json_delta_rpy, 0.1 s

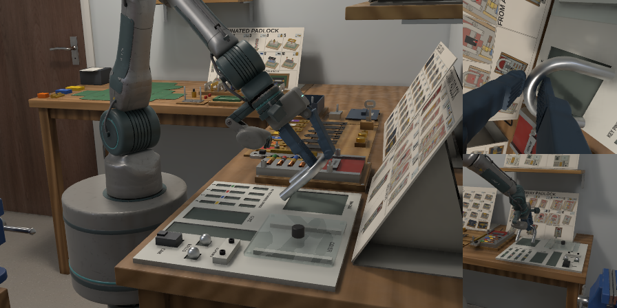R 570 -207 92, 63 0 -77, -77 -1 -63, 22. Base. Camera 748 -1232 423, -32 90 -29, 95 32 -3

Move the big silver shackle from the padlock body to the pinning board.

{"arm": {"position": {"x": 3.2, "y": -0.1, "z": -8.3}, "rotation": {"roll": 0.0, "pitch": 2.6, "yaw": 0.0}, "grip": 0.00}}
